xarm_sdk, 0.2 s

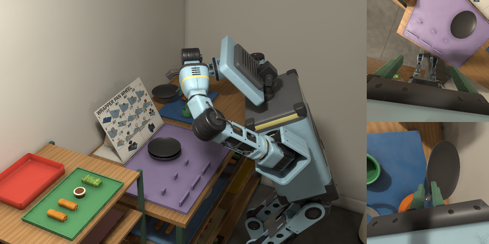R 547 -610 938, 61 -23 -76, 72 -25 65, 17. L 426 76 1266, 0 0 -100, 0 -100 0, 110. Base. Camera 286 1674 2193, 9 -84 -54, -99 -10 0
right.set_servo_cartesian([546.7, -610.3, 937.9, 139.6, 0.8, 70.0])
right.set_gripper_position(129)
left.set_servo_cartesian([425.7, 76.2, 1266.0, 179.9, -0.2, 0.1])
left.set_gripper_position(850)
base.move(0.0, 0.0, 0.0)

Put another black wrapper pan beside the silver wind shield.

right.set_servo_cartesian([535.0, -579.5, 945.7, 139.6, 0.7, 70.0])
left.set_servo_cartesian([424.9, 76.4, 1266.0, 179.9, -0.3, 0.0])
